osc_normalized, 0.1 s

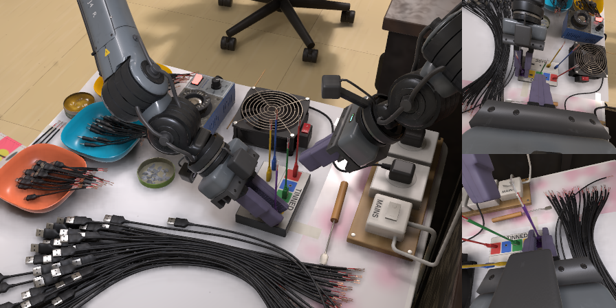R 483 53 39, 15 77 -61, 98 -20 0, 16. L 446 100 126, -13 -63 -76, -98 20 0, 0. Base. Camera 1107 116 780, -70 -15 -70, -19 98 -2

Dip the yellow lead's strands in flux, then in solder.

[0.000, 0.000, 0.000, 0.000, 0.000, 0.000, 0.52, 0.000, 0.000, 0.000, 0.000, 0.000, 0.000, 1.00, 0.000, 0.000, 0.000]
